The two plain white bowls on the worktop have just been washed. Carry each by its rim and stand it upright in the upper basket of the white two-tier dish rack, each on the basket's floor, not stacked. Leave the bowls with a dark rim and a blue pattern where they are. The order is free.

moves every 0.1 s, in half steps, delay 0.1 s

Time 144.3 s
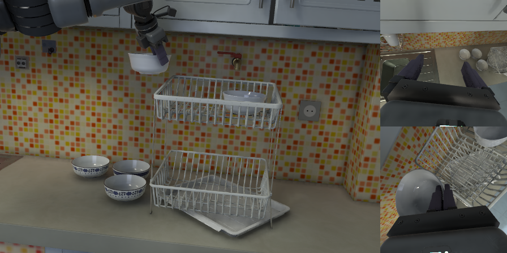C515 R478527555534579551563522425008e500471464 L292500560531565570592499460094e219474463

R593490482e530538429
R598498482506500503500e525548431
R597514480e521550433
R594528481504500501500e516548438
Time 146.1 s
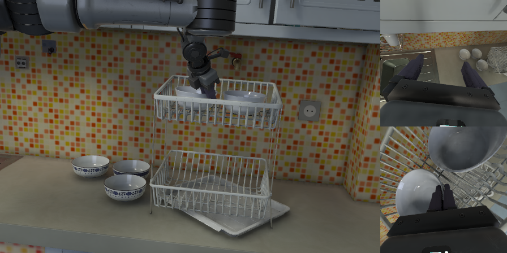C515 R519554547531578554562526426008e508492437 L292500560531565570592499460094e219474463

hold
hold
hold
hold
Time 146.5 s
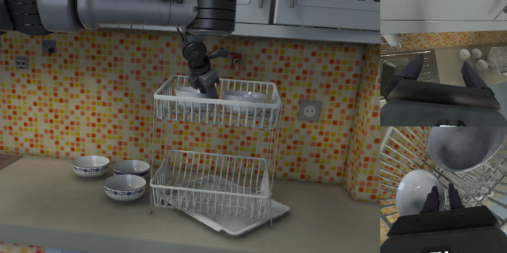C515 R519554547532578554562526426026e508492437 L292500560531565570592499460094e219474463

R498496496
R489472482
R480444463499500501500
R475430450
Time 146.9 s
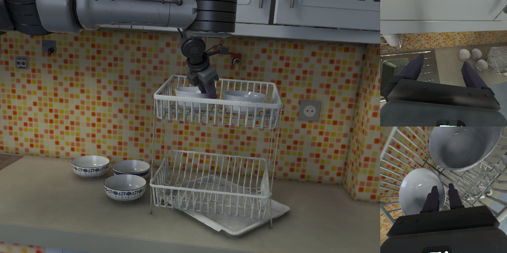C515 R517550544531578554562526426026e508492435 L292500560531565570592499460094e219474463

R473426440499500501540
R477432433500500500540
R484440428500500500540
R490458440499500501540e496506463
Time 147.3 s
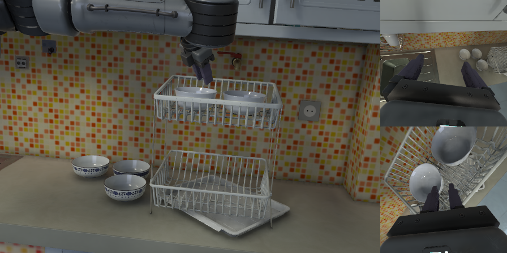C515 R512535531531578554562526426026e508496426 L292500560531565570592499460094e219474463

R494474456497500500540e497490468
R496482466499500499540e497482470
R497482468500500500535e494482468
R497484468e493482469 Le501500501
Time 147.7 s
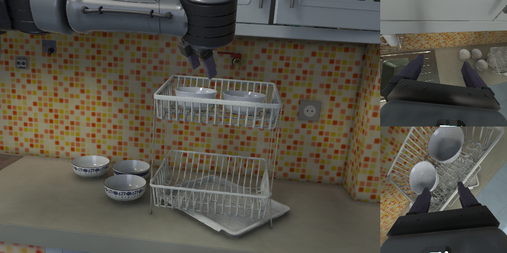C515 R510529521531579554562526426067e506495418 L292500560531565570592499460094e219474463

R497478462e491480462 Le500502500
R496474448e484480450 Le500502500
R497474451e482482451
R499488475
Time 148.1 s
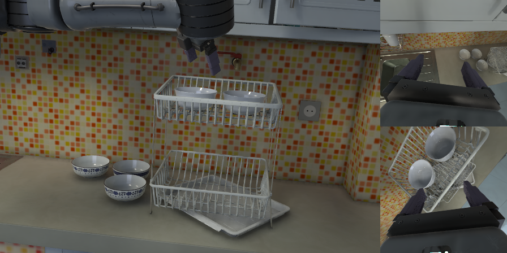C515 R510524511531579554562526426094e504491409 L292499560531565570592499460094e219475463

hold
R500500500
hold
R500500500
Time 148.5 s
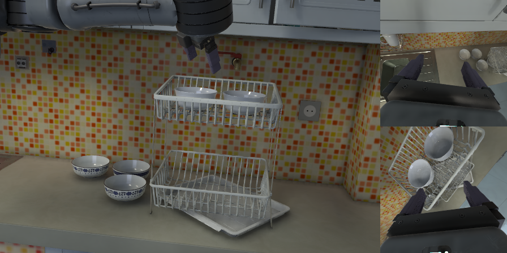C515 R510523509531579554562526426094e503490405 L292500560531565570592499460094e219475463

hold
hold
hold
hold
